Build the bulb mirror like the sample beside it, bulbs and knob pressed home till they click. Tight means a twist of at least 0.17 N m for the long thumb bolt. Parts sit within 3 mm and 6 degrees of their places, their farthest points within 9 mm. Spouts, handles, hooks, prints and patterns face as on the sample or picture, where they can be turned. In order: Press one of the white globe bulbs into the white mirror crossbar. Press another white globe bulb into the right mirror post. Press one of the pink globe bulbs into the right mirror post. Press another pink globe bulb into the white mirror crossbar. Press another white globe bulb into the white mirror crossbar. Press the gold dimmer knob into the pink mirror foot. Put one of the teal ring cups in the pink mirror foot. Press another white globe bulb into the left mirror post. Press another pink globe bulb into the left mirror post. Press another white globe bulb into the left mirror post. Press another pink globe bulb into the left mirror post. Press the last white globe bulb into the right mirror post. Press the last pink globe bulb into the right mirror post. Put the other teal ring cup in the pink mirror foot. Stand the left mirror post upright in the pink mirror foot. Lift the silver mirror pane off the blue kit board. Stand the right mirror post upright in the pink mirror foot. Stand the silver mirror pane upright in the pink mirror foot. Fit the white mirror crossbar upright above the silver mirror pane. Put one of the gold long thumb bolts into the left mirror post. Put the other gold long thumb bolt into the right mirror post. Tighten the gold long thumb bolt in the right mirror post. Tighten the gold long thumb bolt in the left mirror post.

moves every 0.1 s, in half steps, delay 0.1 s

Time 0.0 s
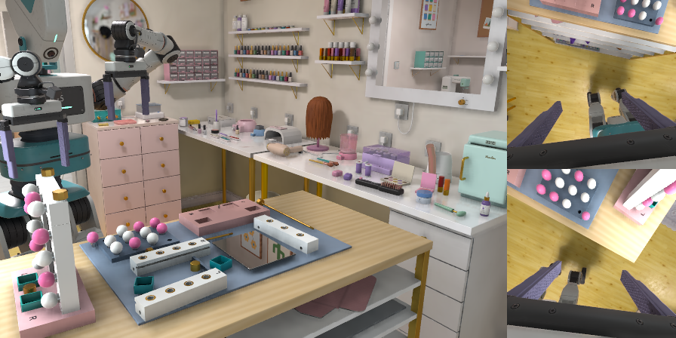C515 R366575522500600500443500418128e295520500 L401553607500600500443500418128e420499678

hold
B502500504
B507500514
B514500528
R504502500 B521501542
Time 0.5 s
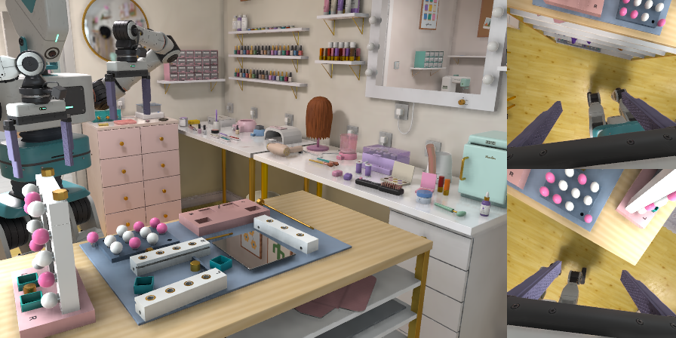C515 R373575523500600500447500415128e303520498 L404552609500600500447500415128e421499681

B526501553
L503500503 B530502561
R501500502 B533502567
B535502571
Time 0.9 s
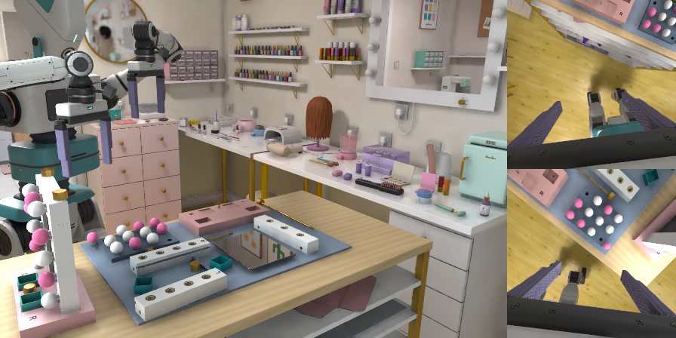C515 R404575530500600500463500407128e340520493 L418552620500600500463500407128e421499694

R503500501 B535502572
B534502569
L498500501 B532502564
B528502556
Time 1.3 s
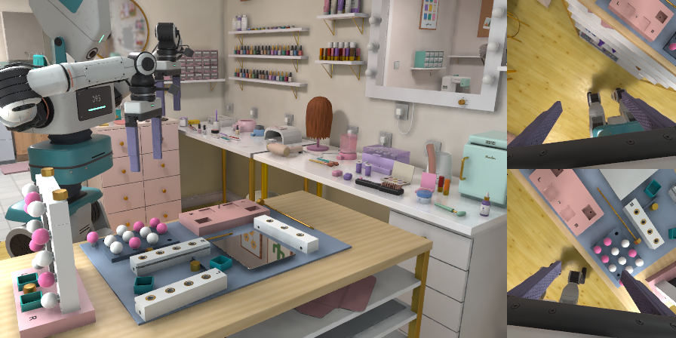C515 R434575543500600500482500402128e373520493 L431553634500600500482500402128e419499706

B522502546
R497498499 B516501534
B510500521
R497500497 L498500496 B504500507
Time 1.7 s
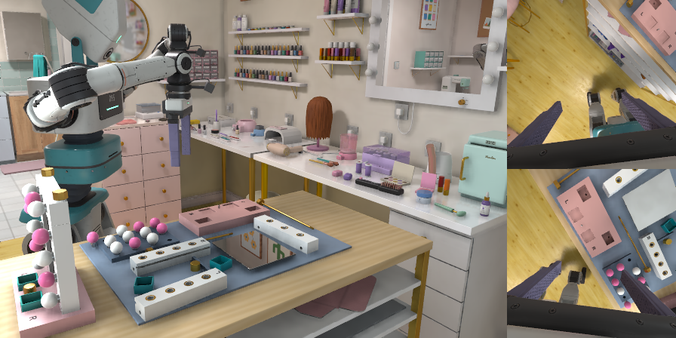C515 R453575555500600500495500400128e404520500 L437553646500600500495500400128e415499717

B503500493
B507500479
R501500497 L502500499 B513499467
B518499456
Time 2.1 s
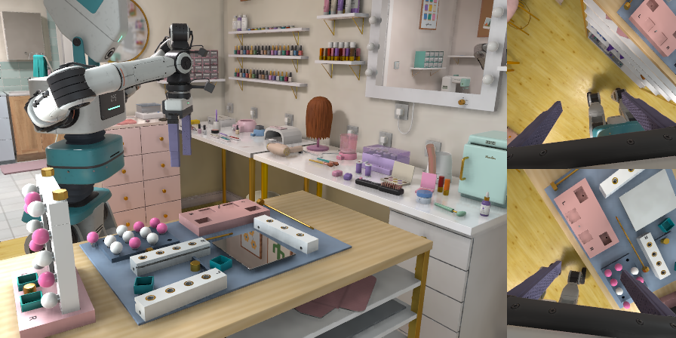C515 R452575549500600500490500401128e400520496 L441553640500600500490500401128e424499712

L503500497 B522499446
R499500498 B525499438
B528498432
B529498428
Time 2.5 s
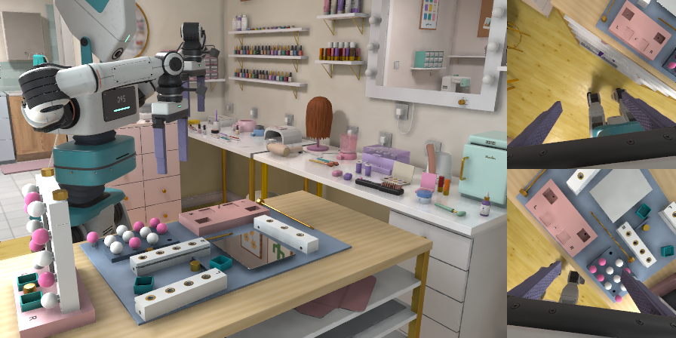C515 R447575529500600500471500404128e386520487 L455552621500600500471500404128e451499694

B530498427
R498500501 B529498428
B527498431
B525498436
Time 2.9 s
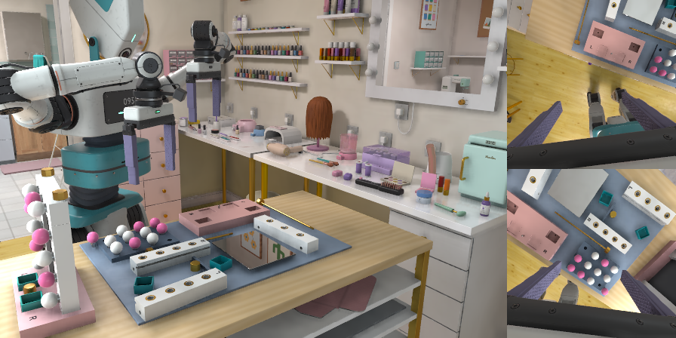C515 R438575507500600500451500413128e369520479 L466553594500600500450500413128e478499667

B523499443
B519499453
B514500464
B509500476
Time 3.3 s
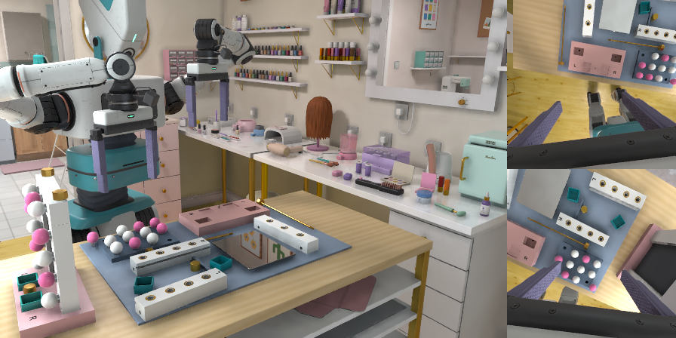C515 R429575493500600500438500422128e356520477 L469553576500600500438500422128e493499646

R501498502 B504500488
L500500504
R501500502
hold
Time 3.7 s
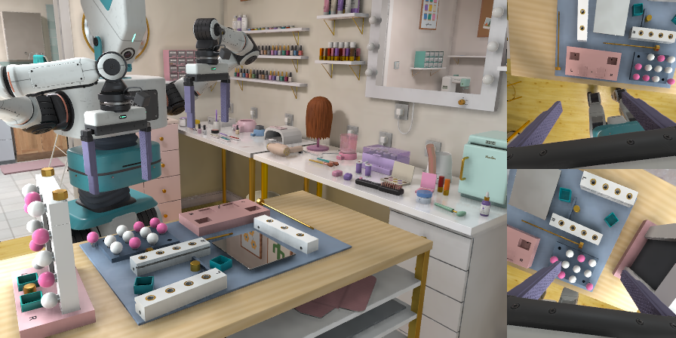C515 R427575492500600500436500423128e354520477 L469553574500600500436500423128e494499643

hold
R500474500503510501500
R499442503507522501500
R499414503511534500500
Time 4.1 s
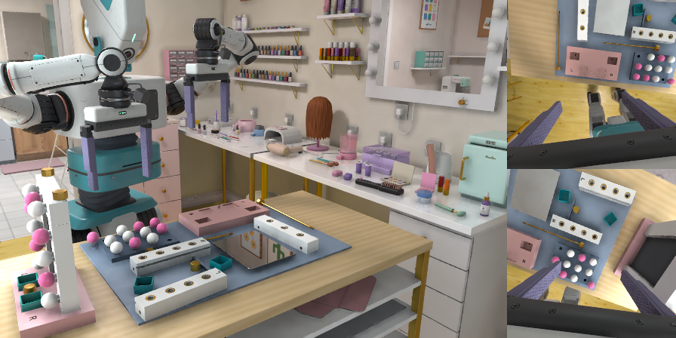C515 R427569492500600503430502428128e355518477 L469553574500600500436500423128e494499643

R497400499512544502500
R486400486514550503500e490456517
R472410468516554502500e471454519
R451436445516556502500e452470514
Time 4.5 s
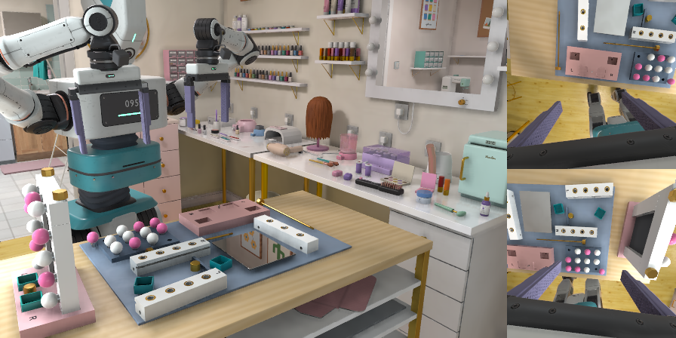C515 R424547489502599513409507460128e353509481 L469553574500600500436500423128e495499643

R437464427516554502500e443494504
R431484418513550501500e445514497
R431496416512546502500e450522495
R430502414512544504500e455514501
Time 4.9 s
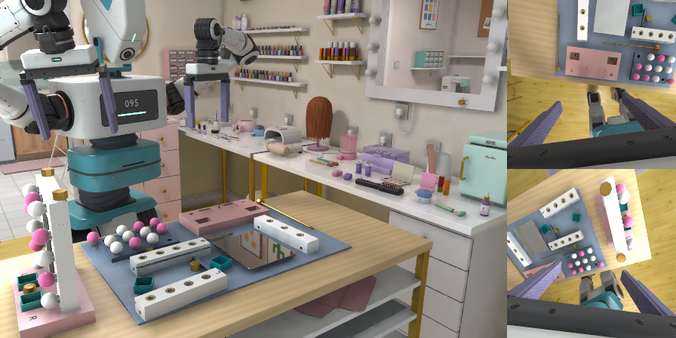C515 R411542474508597522401509495128e343509482 L469553574500600500436500423128e495499643

R430502414512544504500e461496510
R430500414512546502500e469486513
R430498414512546502500e482480514
R432500414512546504500e500474515
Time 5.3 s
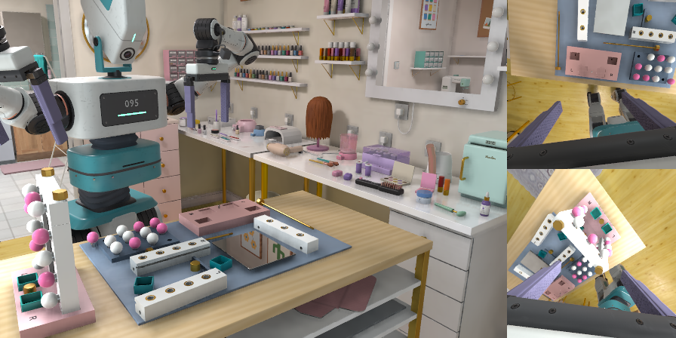C515 R392542453517594529407506535128e334509484 L469553574500600500436500423128e495499643

R434506415512546504500e515476509
R442526422512550502500e508504494
R452550436512552504500e496536484
R470570458512546504500e473552483
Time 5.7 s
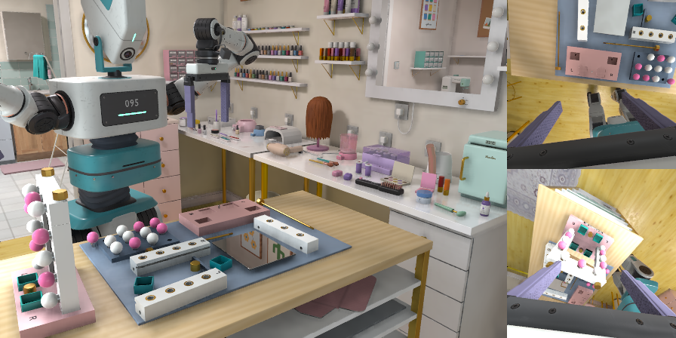C515 R378548437527591531427499568128e335510483 L469553574500600500436500423128e495499643

R490576480510538502500e455552491
R500564494505530502500e456548492
R502546499504520500500e468540496
R502524499503510501500
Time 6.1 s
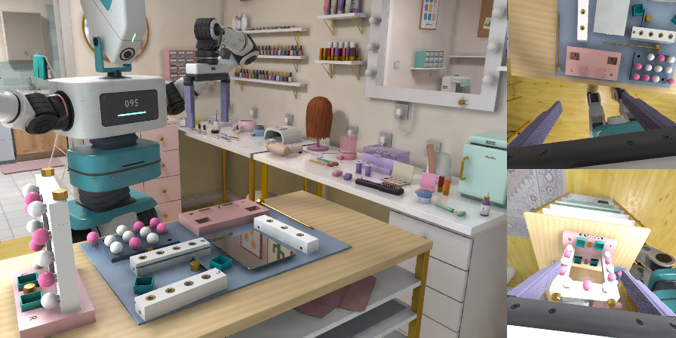C515 R377561434533590529444494583128e328519482 L469553574500600500436500423128e495499643

R502508499
hold
hold
R514478507495496498500 L491518478499504498460
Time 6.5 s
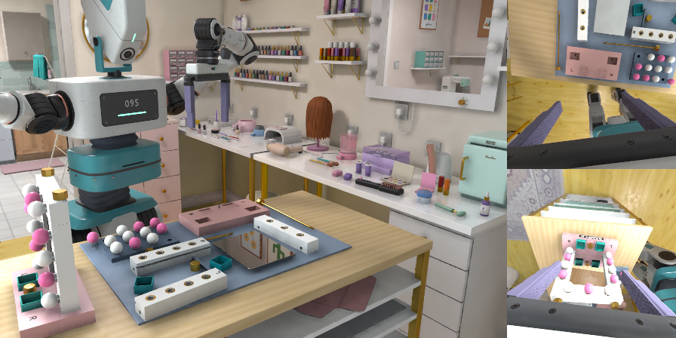C515 R377563434533590529446493584128e326521481 L469553574500600500436500423128e495499643

R531456517488492496500 L479538455497508497460
R548438528482488494500 L471554434497512497460
R563428537479484491500 L467564421495516498500
R576436547477482492500 L463572411494518496500e491512417
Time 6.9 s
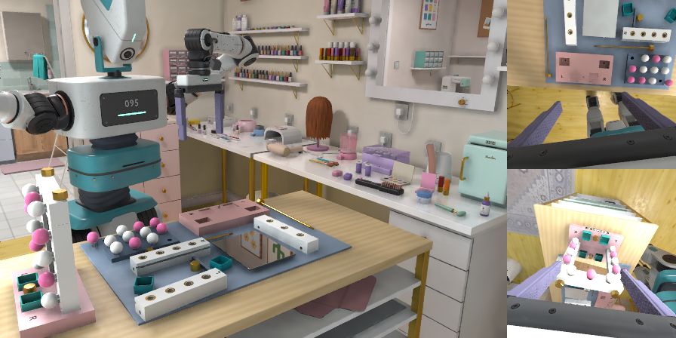C515 R386552439535591522440503580128e325519483 L464562563502600498431500428118e494500634

R587452553475480493500 L461574410493516494460e484514414
R593472557476480490500 L461572410491516495460e481522413
R596490560478482490500 L462572409492518497471e478528416
R598504559479482491500 L462572409492518497500
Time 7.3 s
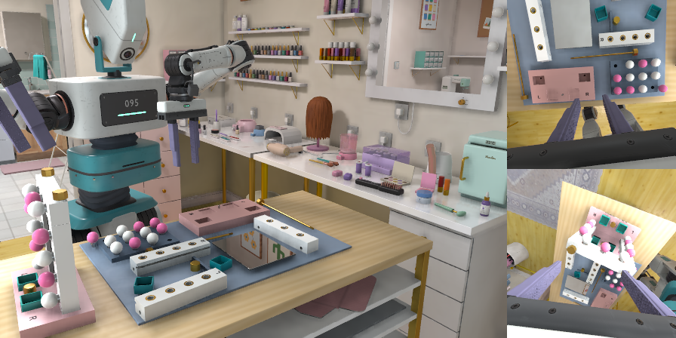C515 R405543450537592509430521568128e326514484 L455578543505600494422500438039e491504614

R595514556479484491500 L461574410492516497500
R584522552481486491500e515488500 L461572410492516497500
R570526543484486494500 L463570411493516494500
R552524532487488495500 L467562421493516494500
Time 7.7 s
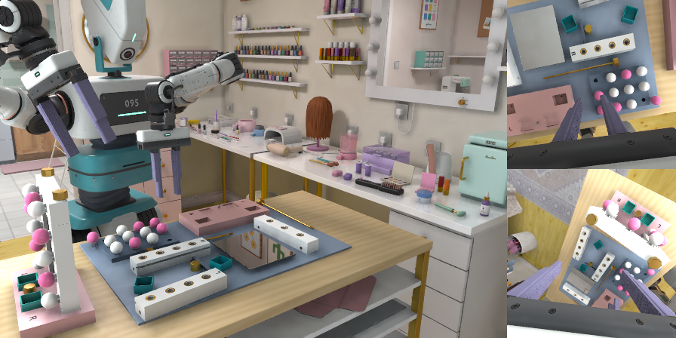C515 R425546462541591499424535555128e330511484 L446594524506599489415500448038e483513595

R540522523491492495500 L472554432494514496500e460534450
R522512512 L478542446495510498500
L484532461495508498500
R501500502 L493516477
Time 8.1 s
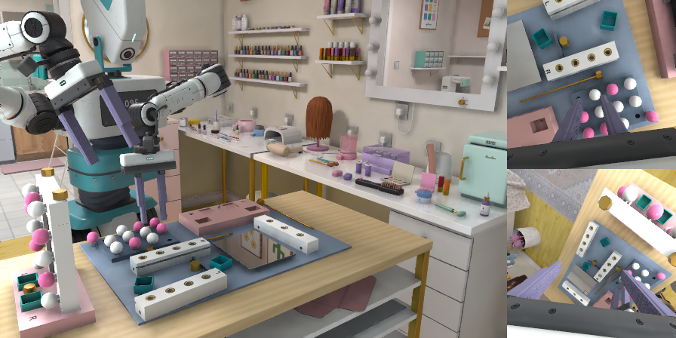C515 R433550466543590496422539549128e333510484 L439605510507599486410501456038e473521583

L499504492
hold
hold
R499500498
L500502500
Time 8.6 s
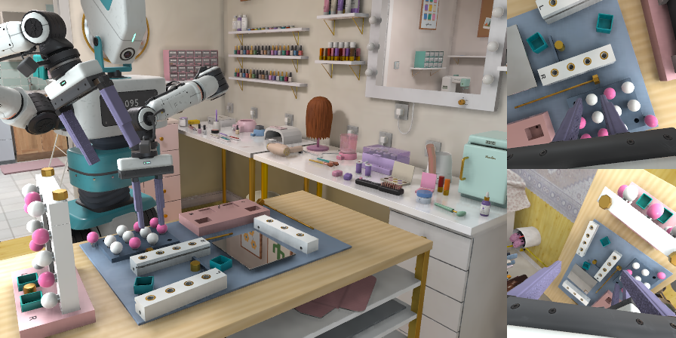C515 R433550466543590496422539549128e333510484 L438607508508598484410500457038e471523581

L500516500
L500532500
L500538500
L501536502
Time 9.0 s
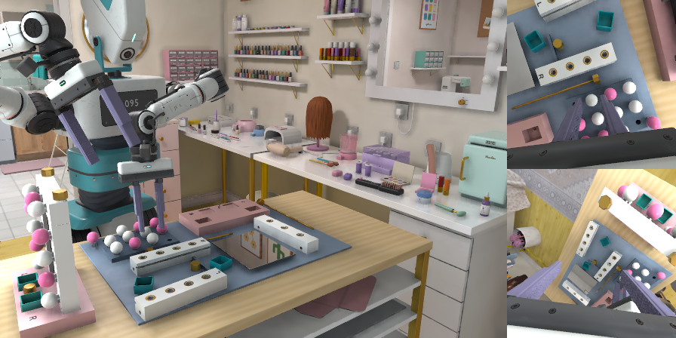C515 R433550466543590496422539549128e333510484 L438610508508598484410500457038e471525581

L500528500
L500520500
L500510500
hold
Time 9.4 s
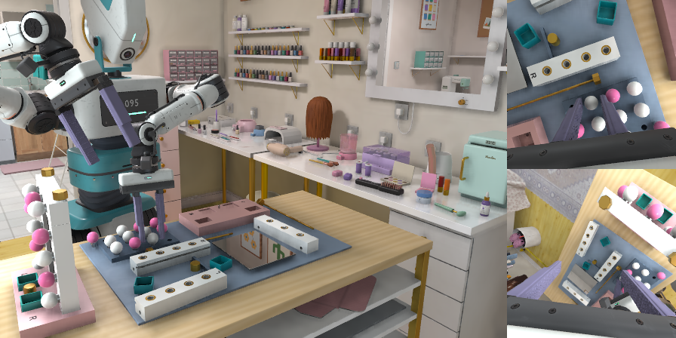C515 R433550466543590496422539549128e333510484 L439617508508598484410500457038e471528580

L500500500
L500500500500500500462
hold
hold
hold
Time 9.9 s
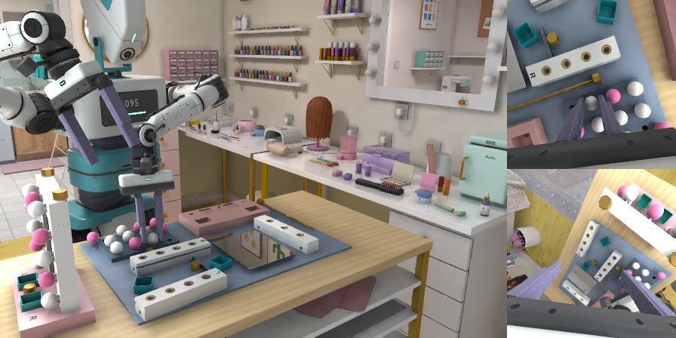C515 R433550466543590496422539549128e333510484 L439617508508598484410500457027e471529580

hold
hold
L504474500e503482507
L513452505e508468514
L543454519e530470531
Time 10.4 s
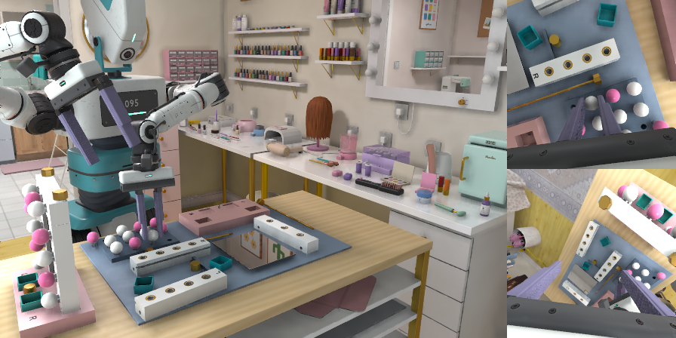C515 R432550466543590496422539549128e333510484 L440612509508598484410500457027e472525581

L576468531501500502500e552480548
L596480538e561490557
L601490540e558496561
L602494542e551496561
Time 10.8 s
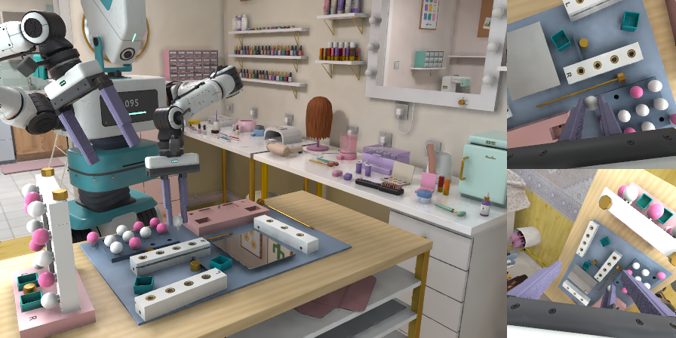C515 R433550466543590496422539549128e333510484 L460607516507598484410499457027e485522593

L602494542e545496561
L602494542
L604494541
L604496541
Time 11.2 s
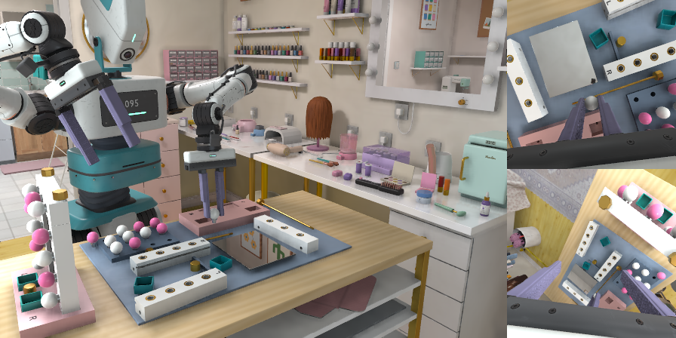C515 R433550466543590496422539549128e333510484 L483605525507599484410499457027e495523607

L602494542e526504552
L597494540e520500548
L591494538
L580498532
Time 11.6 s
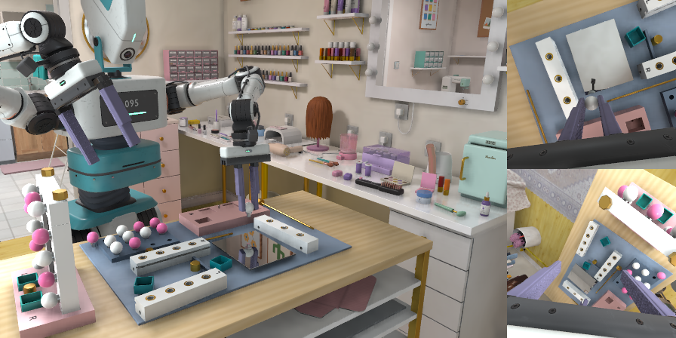C515 R433550466543590496422540549128e333510484 L502604533507599484410499457027e500524616

L565504525
L538516514
L516526506
L505518502
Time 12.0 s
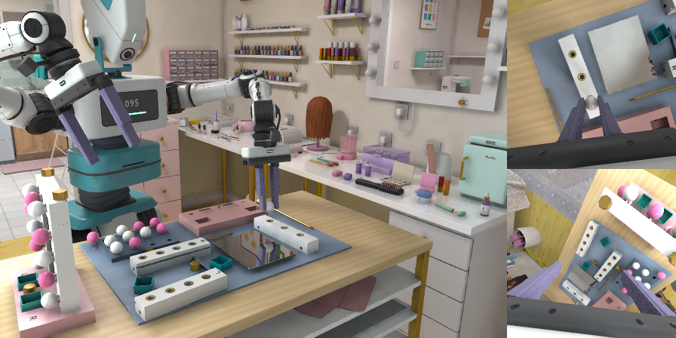C515 R433550466543590496422539549128e333510484 L514606537507599484410499457027e502527621

hold
L500500500
hold
L499502498
L499508498
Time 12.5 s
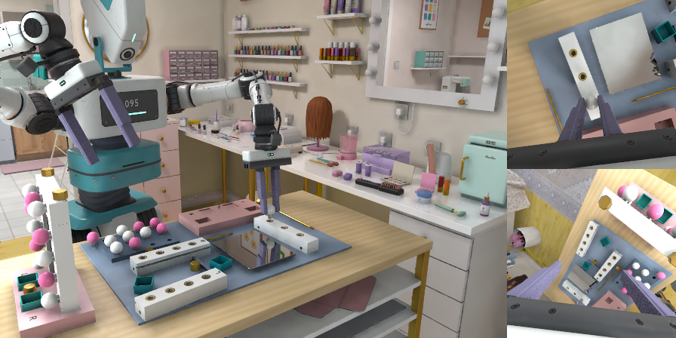C515 R433550466543590496422539549128e333510484 L515608537507599484410500457027e503528621

L500516500
L500520500
L500518500
L500516500
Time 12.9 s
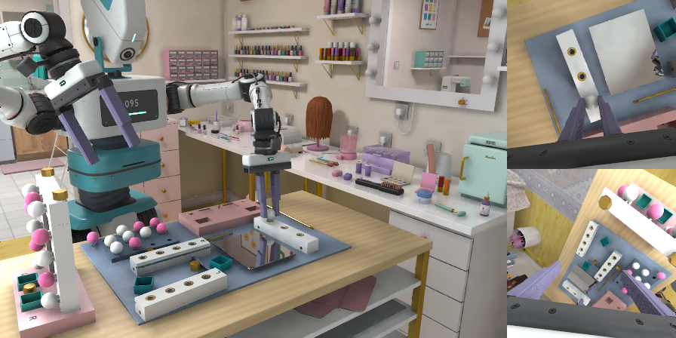C515 R433550466543590496422539549128e333510484 L515612537507599485410500457027e503530621

L500516500
hold
hold
hold
hold
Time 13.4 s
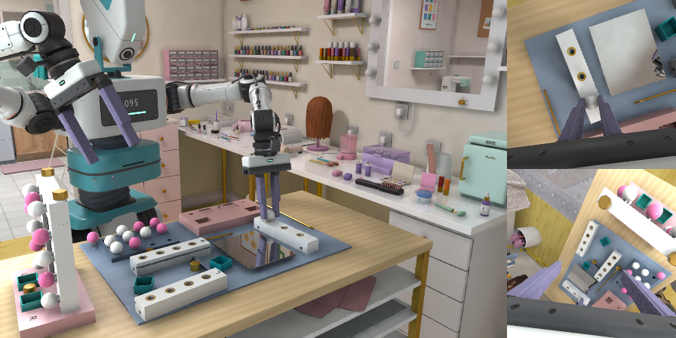C515 R432550466543590496422540549128e333510484 L515612537508598484410500457027e503530621

L500526500e498502496
L500536500
L500544500
L500550500
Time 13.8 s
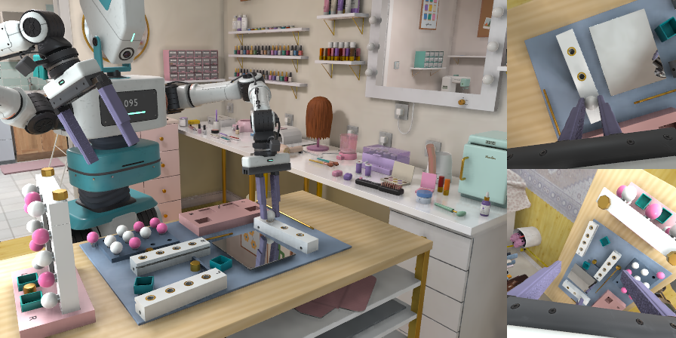C515 R432550466544590496422540549128e333510484 L515612537508598484410500457027e503529620

hold
L500550500
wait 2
L500526500
L500506500503500503510
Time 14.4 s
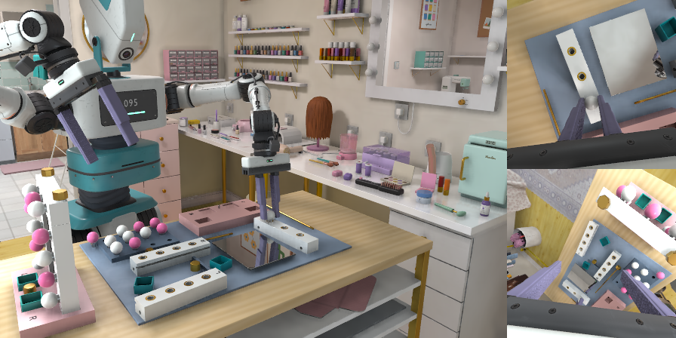C515 R432550466544590496422540549128e332510484 L515612537508598483410500457027e503530621

L500500500503500503508
L500500500501500502500
hold
hold
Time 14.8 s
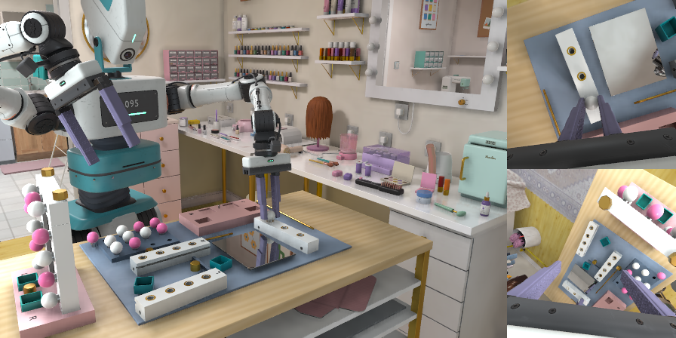C515 R432550466543590496422539549128e333510484 L515612537507598484410500457031e503530621

hold
hold
hold
L492474497500502500500
L477452492497504499503
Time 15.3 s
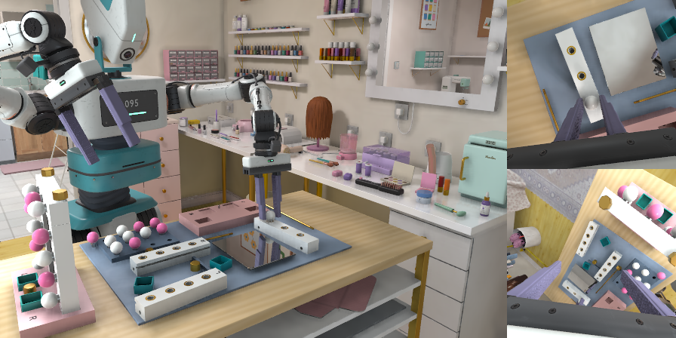C515 R433550466543590496422539549128e333510484 L515612537507599484410500457035e503530621

L439462484495512498500e496474500
L403488475495518498500e492476490
L386500470495520498500
L384502470494522500500
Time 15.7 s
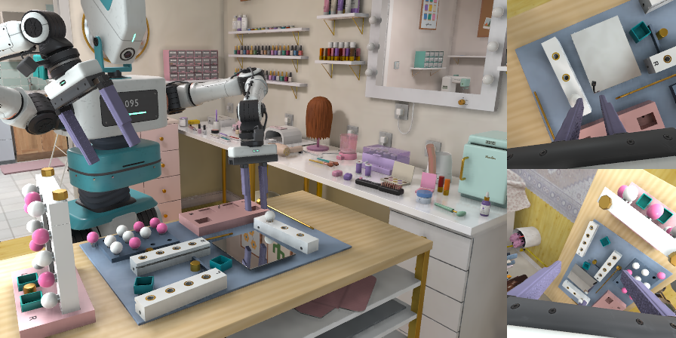C515 R433550466543590496422539549128e333510484 L502605534507598481406499465035e502524620

L381502469492522501500
L381504469493522499500e481490458
L381504469493522499500e476488452
L383502468493522499500e471490447
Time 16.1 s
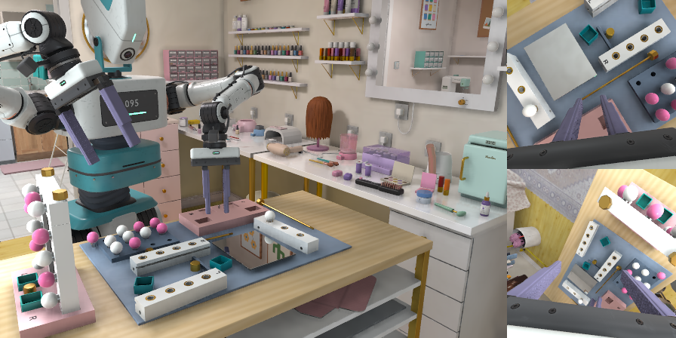C515 R433550466543590496422539549128e333510484 L472606527504597474401500483038e497522610

L383502468494520500500
L386502471494520500500
L396504474494520500500
L412502476494516500500
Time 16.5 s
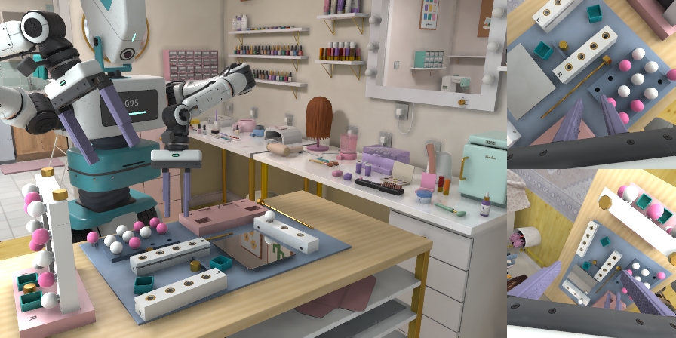C515 R433550466543590496422539549128e333510484 L449606522501595470400500497038e491521601

L430502482494512500500e470496465
L449500487496510500500
L474500494
hold
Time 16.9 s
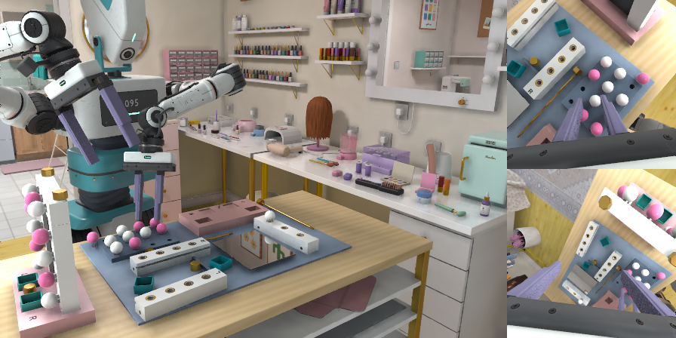C515 R432550466543590496422539549128e333510484 L432607518498594466400500507038e484521592

L500500500
hold
L500504500
L502518499
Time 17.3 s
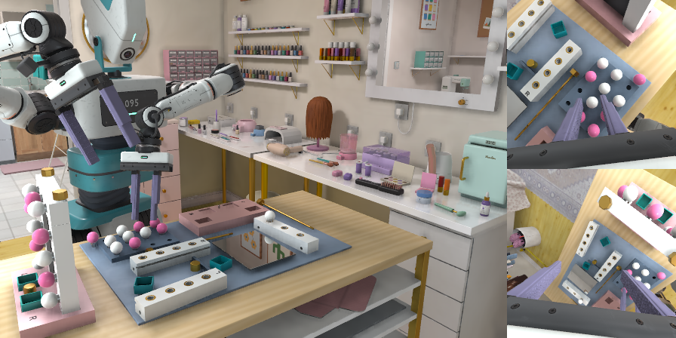C515 R433550466543590496422539549128e333510484 L431607518497594466400500508038e483521592

L503532501
L501536502
L498536501
L500530500
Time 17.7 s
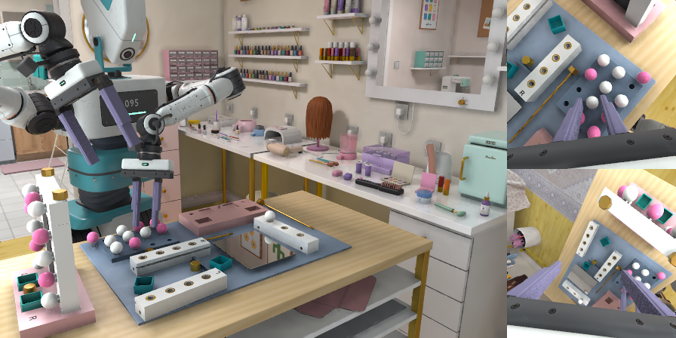C515 R433550466543590496422539549128e333510484 L432613518497594466400500508038e483525591

L500520500
L500510500
hold
hold
